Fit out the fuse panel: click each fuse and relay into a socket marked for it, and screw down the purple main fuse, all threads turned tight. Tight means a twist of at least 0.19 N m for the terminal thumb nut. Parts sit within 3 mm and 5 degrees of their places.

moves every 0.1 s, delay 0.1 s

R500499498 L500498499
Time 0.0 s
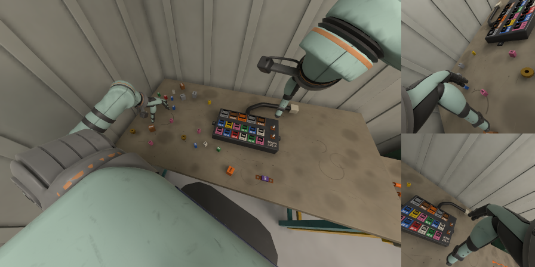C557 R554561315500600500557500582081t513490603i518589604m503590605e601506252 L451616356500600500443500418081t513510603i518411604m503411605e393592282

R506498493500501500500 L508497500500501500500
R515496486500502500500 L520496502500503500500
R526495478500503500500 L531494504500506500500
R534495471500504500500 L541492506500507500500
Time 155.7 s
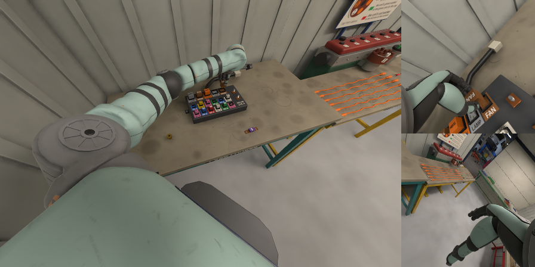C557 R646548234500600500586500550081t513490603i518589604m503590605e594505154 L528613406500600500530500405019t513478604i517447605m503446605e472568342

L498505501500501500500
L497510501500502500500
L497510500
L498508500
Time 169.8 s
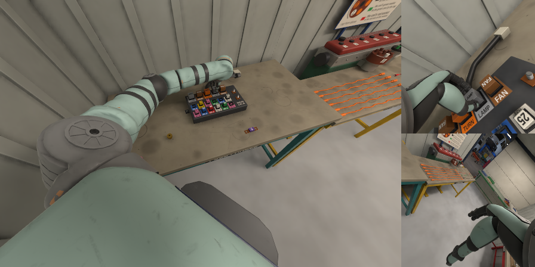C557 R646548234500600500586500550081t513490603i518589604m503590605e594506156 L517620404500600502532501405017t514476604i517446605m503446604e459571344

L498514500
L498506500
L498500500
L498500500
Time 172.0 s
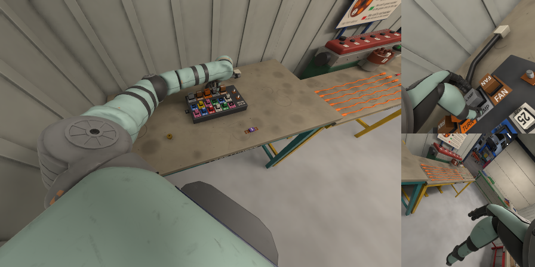C557 R646548234500600500586500550081t513490603i518589604m503590605e594505154 L516621403500600501532500405045t513490604i517433605m503432605e459571343

L499471500
L498469499e499484505
L499479499e500487504
Le502496501
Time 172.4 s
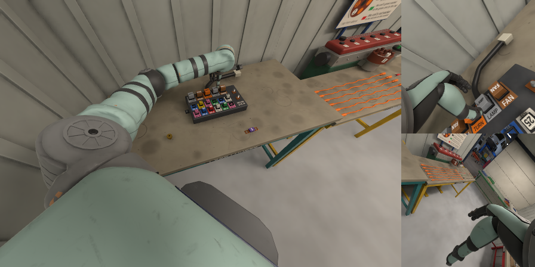C557 R646548234500600500586500550081t513490603i518589604m503590605e594506154 L516610403500600501532501405045t513490604i517433605m504432605e457566344

hold
hold
hold
Lt500502501i500497501m500504499
Lt500508501i499490501m500515491
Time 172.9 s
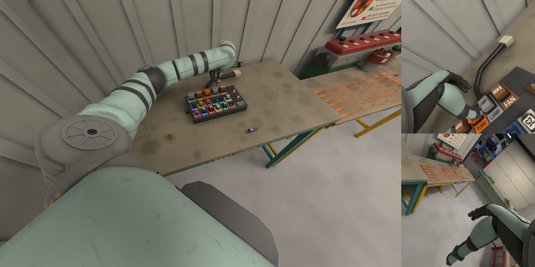C557 R646548234500600500586500550081t513490603i518589604m503590605e594506154 L517608403500600501532500405045t513490604i517433605m504432605e458565344

Lt500515500i497483500m501526476
Lt500517498i496483498m501526464
Lt500513498i497489497m502514470
Lm501505482
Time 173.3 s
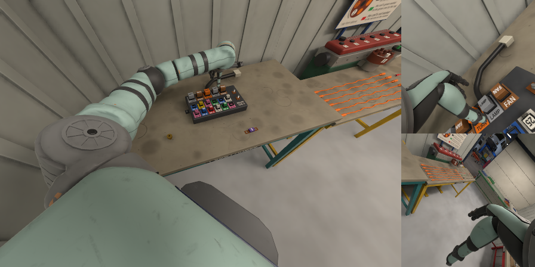C557 R646548234500600500586500550081t513490603i518589604m503590605e594506154 L516608403500600501532501405053t513503605i515416606m504459582e458565345

Lm500501493
Lm500501496
Lm500500498
L496499499t500498501i499503501
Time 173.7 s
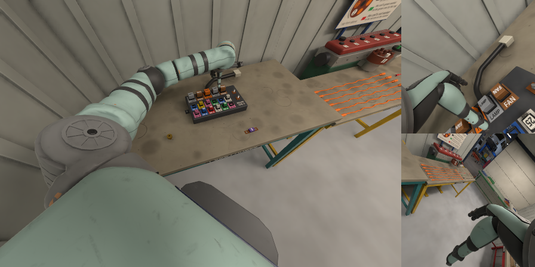C557 R646548234500600500586500550081t513490603i518589604m503590605e594506154 L516608403500600501532501405059t513510603i513414605m505463563e458565345

L486499497500497500500t500492501i499508500
L475500494500494500500t500489501i500511500
L464501492500492500500t500489500i500509499
L456501491499491500500t500491500i500509500
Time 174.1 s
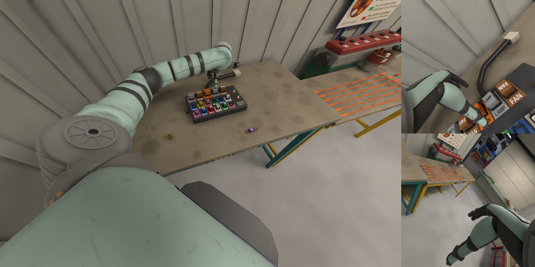C557 R646548234500600500586500550081t513490603i518589604m503590605e594506154 L511608402500600501536501407048t513504605i513423606m505463562e452566344

L451501490499490500500t500493499i500505500
L449502489500489500500t500490500i500505500
L449502489500488501500t500491500i500504500
L449502490499488501500t500498500i500505500
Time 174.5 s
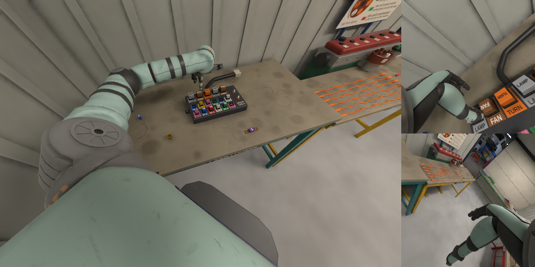C557 R646548234500600500586500550081t513490603i518589604m503590605e594506154 L490610398500600501550501413033t513493605i513431605m505463562e435565342

L449502490499489500500t501481497i502523495m500500498
L449502489499489500500t500498500i500501500m500501500
L449502489499489500500t501486497i501511498m500500499
L449504489500488501500t499506501i499490502m500500501
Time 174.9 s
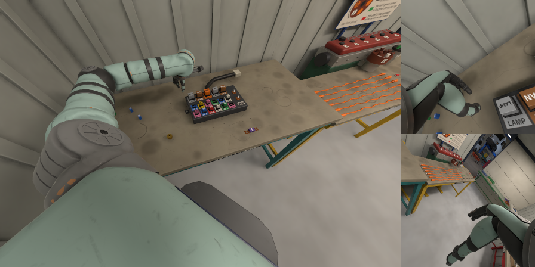C557 R646548234500600500586500550081t513490603i518589604m503590605e595506154 L468611393500600500564500423013t513480604i514446604m505464561e419559336

L450505489500488501500
L451505489499489500500
L450506489499489500500t500504500
L450506489500489500500
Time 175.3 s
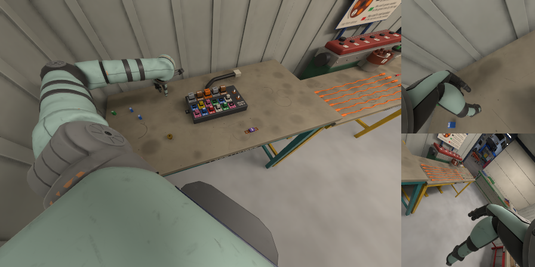C557 R646548234500600500586500550081t513490603i518589604m503590605e595506155 L446614389500600500577500436022t512484605i513437606m505464562e407551328

L450505489500489500500
L450505489500489501500
L450506489500489501500
L451506489500489500500
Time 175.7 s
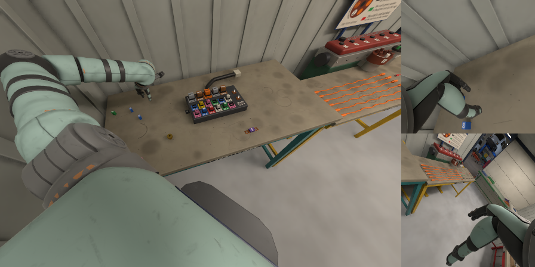C557 R647548234500600500586500550081t513490603i518589604m503590605e595506155 L423617384500600500586500450024t512486605i513436606m505464562e400541321

L451505489500489500500
L451505490500489500500
L450506490499488501500
L451505489499489501500
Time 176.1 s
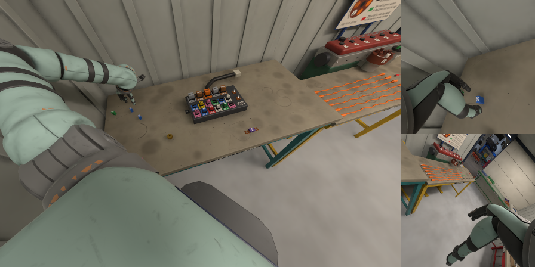C557 R647548234500600500586500550081t513490603i518589604m503590605e595506155 L401621380501600500594500465024t512486605i513436606m505464562e397532317

L457505490500490500500
L463504491500491500500
L470503493500494501500
L478501495500496501500
